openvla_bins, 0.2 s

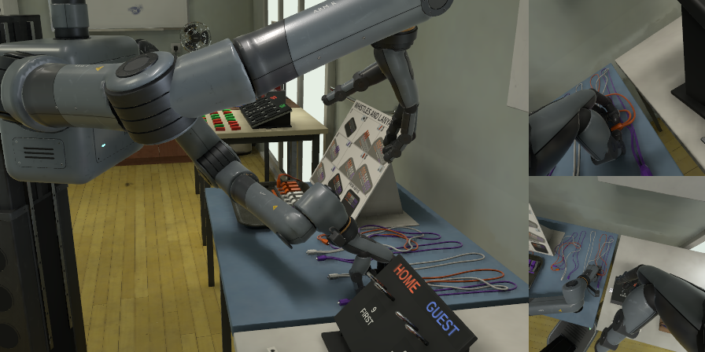R 147 -83 838, -56 61 56, 80 57 18, 96, tips 17 -13 122, 29 106 123, 6 107 125, -18 107 121. L 224 237 1097, 7 98 20, -98 11 -18, 2, tips 18 -32 108, 25 -58 109, 6 -44 75, -13 -40 67. Base. Camera 558, -1 -95 -30

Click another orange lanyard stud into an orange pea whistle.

128 128 128 128 128 128 255 128 128 128 128 128 128 128 128 128 128 128 128 128 128 128 128 128 128 0 128 125 128 128 130 128 128 128 128 128 128 128 128 128 128
